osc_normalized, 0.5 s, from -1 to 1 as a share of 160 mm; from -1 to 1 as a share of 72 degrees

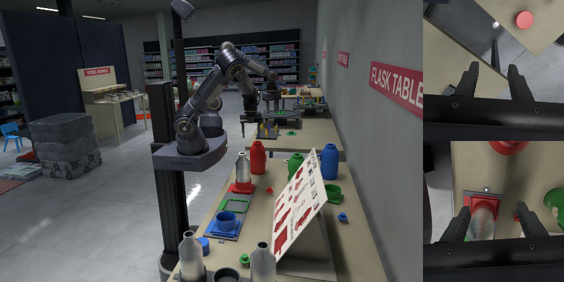R 322 35 260, 0 0 -100, 98 20 0, 66. L 389 418 306, 0 0 -100, -82 -57 0, 41. Base. Camera 572 -1365 690, -30 90 -30, 95 30 -6

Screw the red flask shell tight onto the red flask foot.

[0.103, 0.638, -0.019, 0.003, 0.000, 0.634, -0.20, -0.001, 0.002, 0.000, 0.000, 0.000, 0.000, 0.26, 0.000, 0.000, 0.000]
